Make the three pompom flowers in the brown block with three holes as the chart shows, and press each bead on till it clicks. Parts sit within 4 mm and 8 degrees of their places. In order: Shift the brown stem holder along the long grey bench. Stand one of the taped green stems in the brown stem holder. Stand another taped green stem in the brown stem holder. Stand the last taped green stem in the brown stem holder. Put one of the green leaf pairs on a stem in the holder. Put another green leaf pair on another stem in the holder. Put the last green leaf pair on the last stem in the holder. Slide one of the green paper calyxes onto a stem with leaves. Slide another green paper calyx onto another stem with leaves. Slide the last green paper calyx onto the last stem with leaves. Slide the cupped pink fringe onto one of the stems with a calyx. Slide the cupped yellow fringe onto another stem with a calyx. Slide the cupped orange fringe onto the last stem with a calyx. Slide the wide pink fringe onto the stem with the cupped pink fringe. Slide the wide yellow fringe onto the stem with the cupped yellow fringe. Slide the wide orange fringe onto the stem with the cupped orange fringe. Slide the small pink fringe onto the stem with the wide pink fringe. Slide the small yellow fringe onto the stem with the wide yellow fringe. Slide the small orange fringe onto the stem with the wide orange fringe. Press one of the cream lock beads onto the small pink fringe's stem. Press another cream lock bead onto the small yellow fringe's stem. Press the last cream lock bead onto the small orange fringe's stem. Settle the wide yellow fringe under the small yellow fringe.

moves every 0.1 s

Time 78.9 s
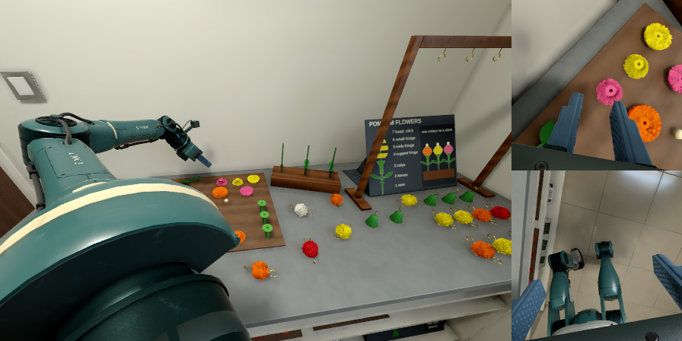C532 R595534250501600500557500418110e594492176 L447601420547582533558500419029e413538330 E555532

L453524508500510501500
L462519506501508501500
L473512504501505501500
L486506502
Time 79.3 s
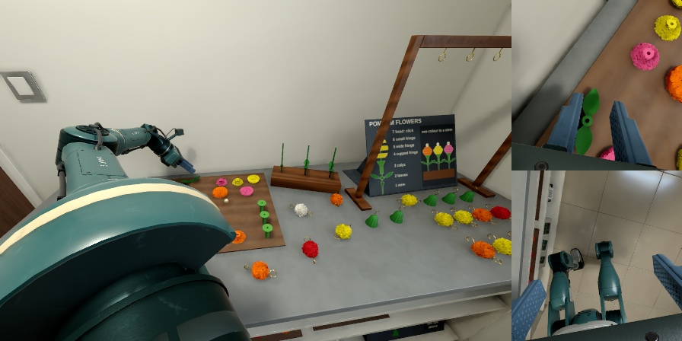C532 R595534250501600500557500418110e594492176 L431609422550582527548500412029e419544336 E555532

L495502501500501500500
hold
hold
L500508500
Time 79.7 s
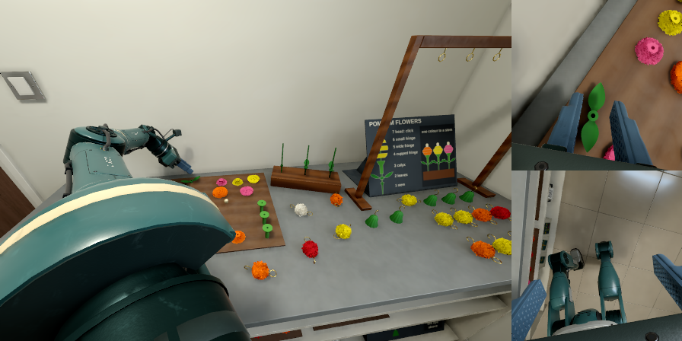C532 R595534250501600500557500418110e594492176 L430610422551582527547500412029e420544337 E555532

L500517499
L501523498
L500524498
L500521498
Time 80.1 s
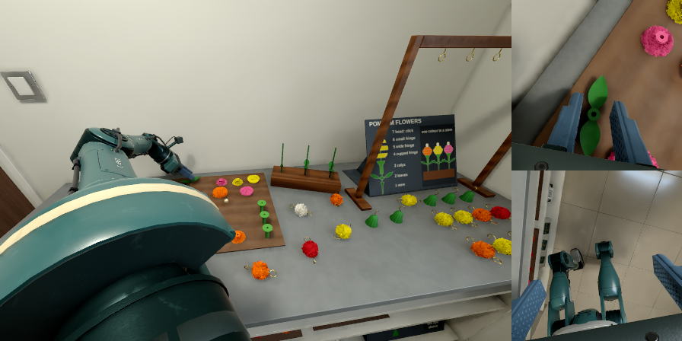C532 R595534250501600500557500418110e594492176 L430618422551582527547500412029e423546340 E555532

L499516499
L499509500
hold
hold
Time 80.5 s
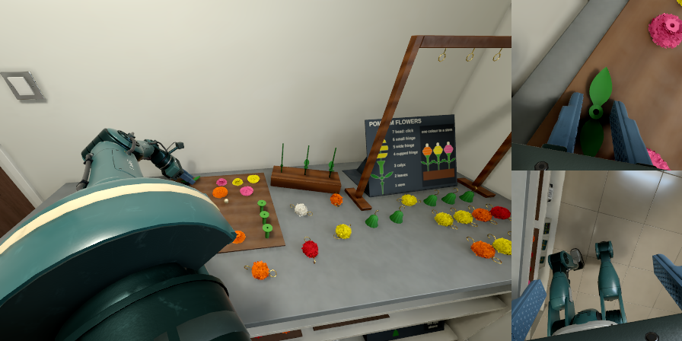C532 R595534250501600500557500418110e594492176 L430622421551582527547500412029e425548342 E555532

L500500500500500501495
hold
L500499500500500500495
L500499500500500500495
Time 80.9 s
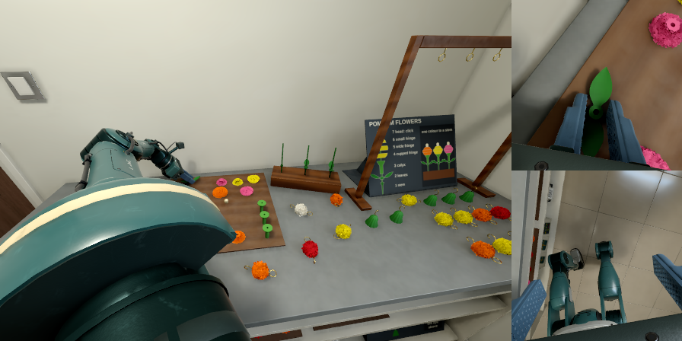C532 R595534250501600500557500418110e594492176 L430622421550582527547500412022e425547341 E555532

L500500500500500500495
L500501500500500500495
L500500500500500500495
L500500500500500500496
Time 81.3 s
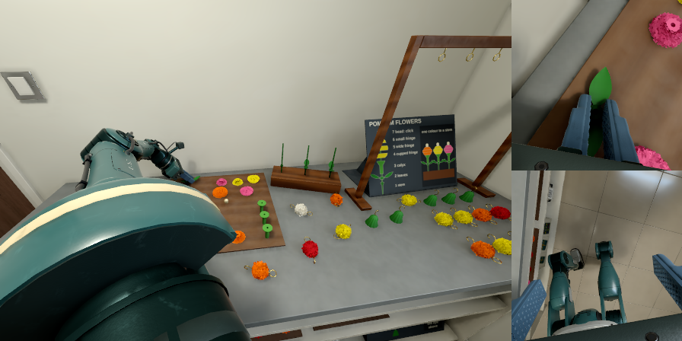C532 R595534250501600500557500418110e594492176 L430622421550582527547500412014e425547341 E555532

hold
L500500500500501500496
hold
L500500500500500500500
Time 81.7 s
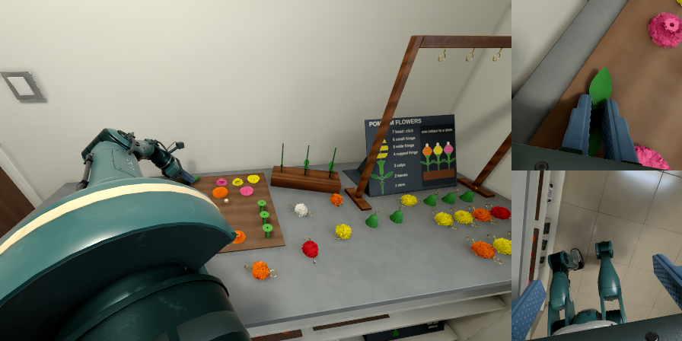C532 R595534250501600500557500418110e594492176 L430622421550582527547500411013e426548342 E555532

hold
hold
hold
L500491500
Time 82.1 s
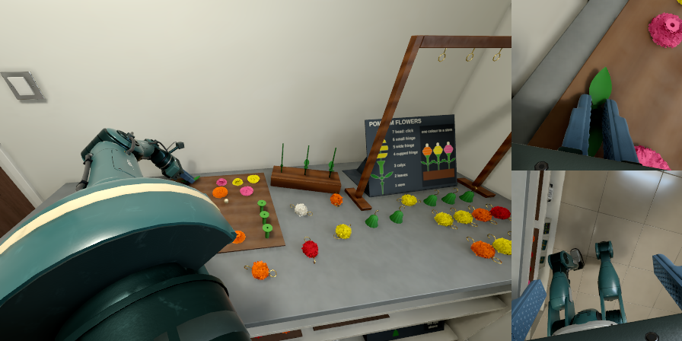C532 R595534250501600500557500418110e594492176 L430622421550582527547500412013e425547342 E555532

L501480500
L507470499500498499500
L514464500500497499500
L525464500500494500500
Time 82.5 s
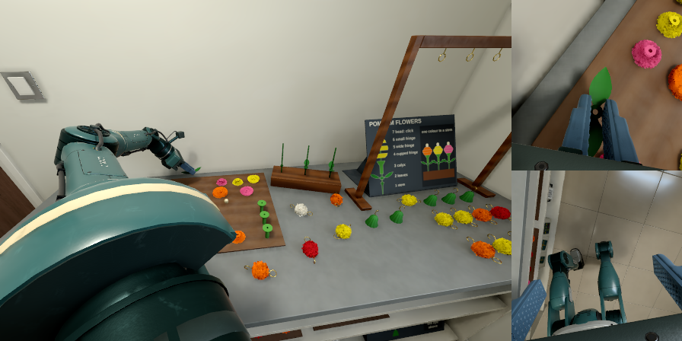C532 R595534250501600500557500418110e594492176 L434609421549582529550500413013e418543336 E555532

L536470500500491500500e484487484
L545473500500488499500e488489487
L547474501500488499500e495486492
L548475500500488499500e500485498
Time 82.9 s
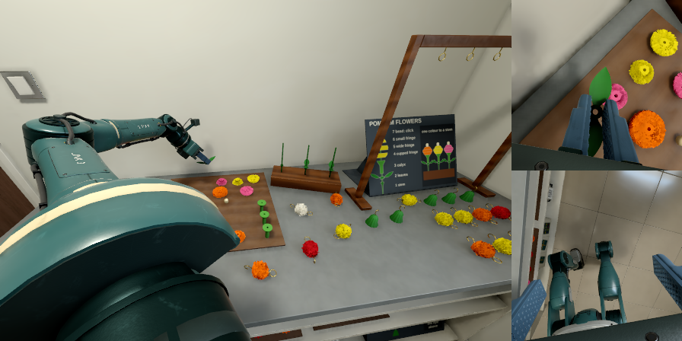C532 R595533250501600500557500418110e594492176 L452598422544582537563501423013e413537330 E555532

L547476499500488500500e503489502
L546476499499488499500
L547476500499488499500
L547477500499488499500
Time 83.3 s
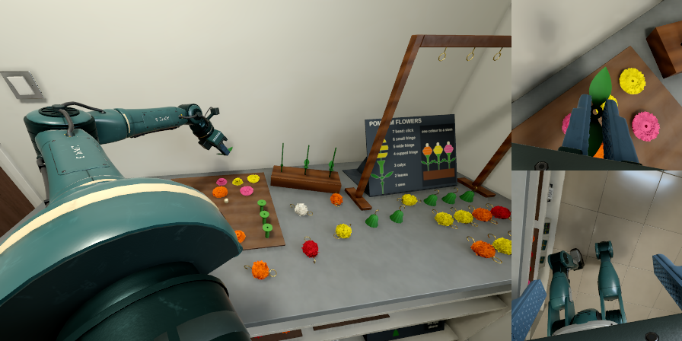C532 R595533250501600500557500418110e594492176 L472587422537582543576501435013e415533332 E555532

L546476500500487499500
L545477499500487499500
L547477499500487500500
L548481500499487500500
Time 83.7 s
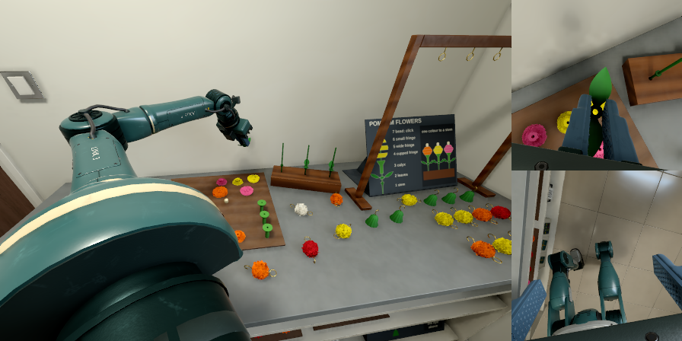C532 R595533250501600500557500418110e594492176 L491577422528582550587501450013e423537339 E555532

L549486500499487500500
L549492500500487500500
L549496500500487500500
L542499500500489500500
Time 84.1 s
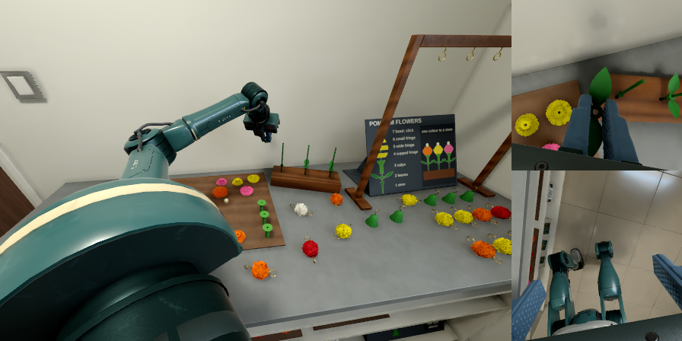C532 R595533250501600500557500418110e594492176 L512574422519582553594500467013e440550350 E555532

L530500500501492500500
L515500500501495500500
L506500500
hold
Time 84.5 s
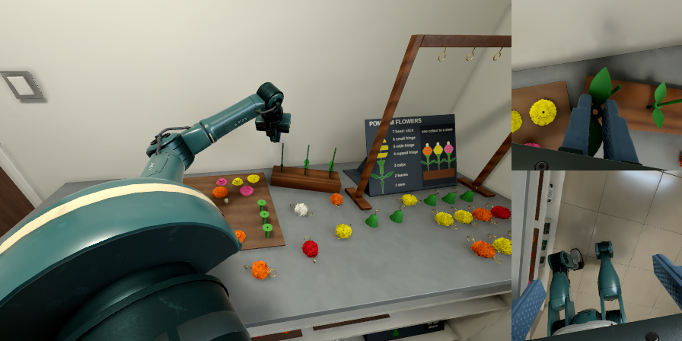C532 R595533250501600500557500418110e594492176 L517574422515582555596500473013e450554353 E555532

hold
L505501504e506498502
L512501510
L518501514500501500500
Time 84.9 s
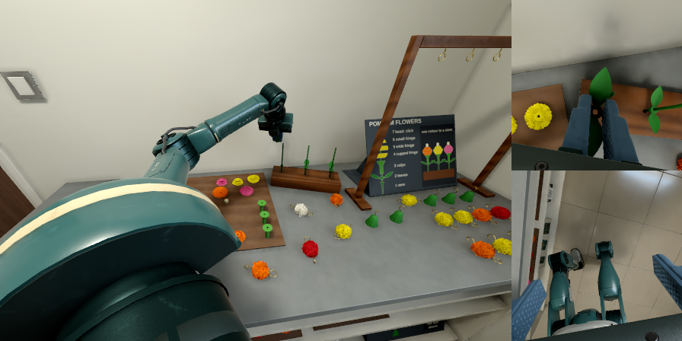C532 R595533250501600500557500418110e594492176 L521575425515582555596500473013e453554354 E555532

L519502515
L515505512
L509508507
L503510503
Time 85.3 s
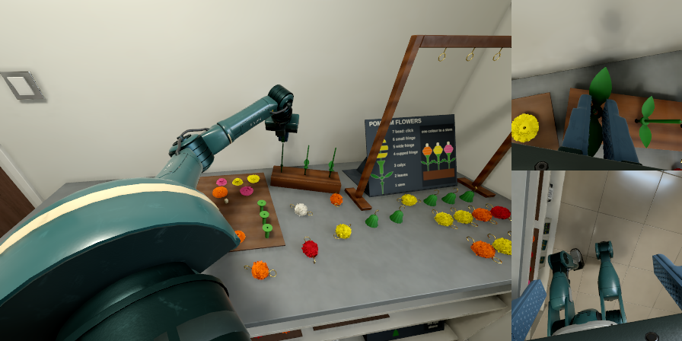C532 R595534250501600500557500418110e594492176 L526577429516582555596500472013e461555355 E555532

L500512501
L500520500
L501530499
L501543499
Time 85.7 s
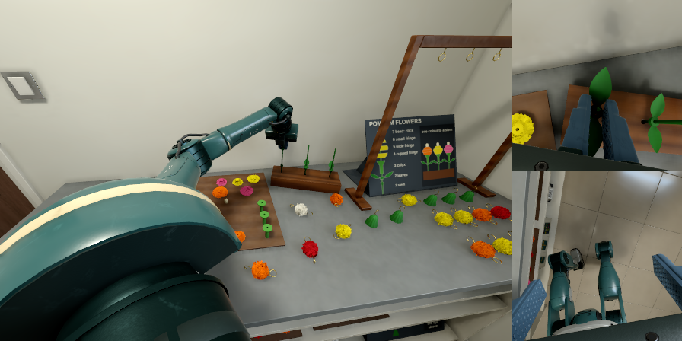C532 R595533250501600500557500418110e594492176 L526587429516582555596500472013e460558354 E555532

L501550499
L500544499
L500531498
L500515499
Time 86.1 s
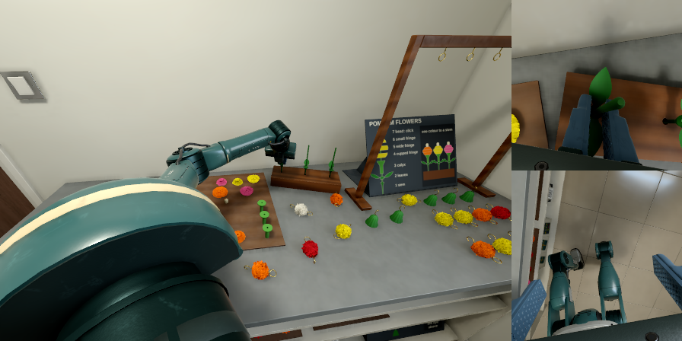C532 R595533250501600500557500418110e594492176 L526604428516582555596500472013e458563353 E555532

hold
hold
hold
L500501500500500500513
hold
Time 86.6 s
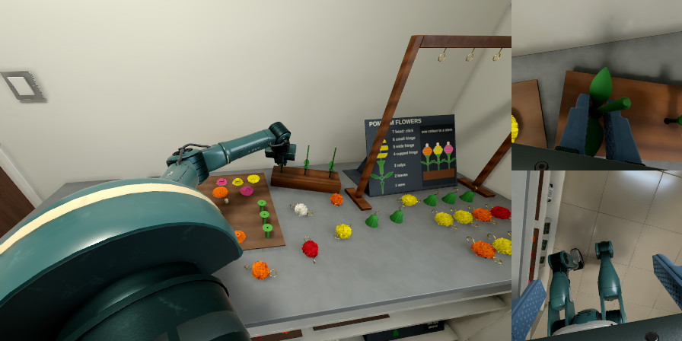C532 R595534250501600500557500418110e594492176 L526604428516582555596500472021e458563353 E555532

hold
hold
L499496497
L498489492
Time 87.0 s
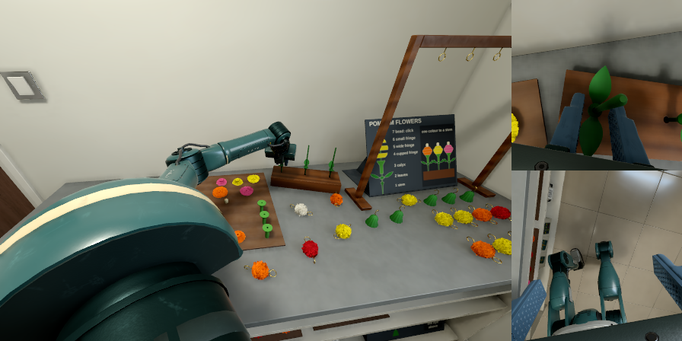C532 R595534250501600500557500418110e594492176 L526603427516582555596500472026e458563353 E555532

L496478486
L494467478
L492460474
L491457471
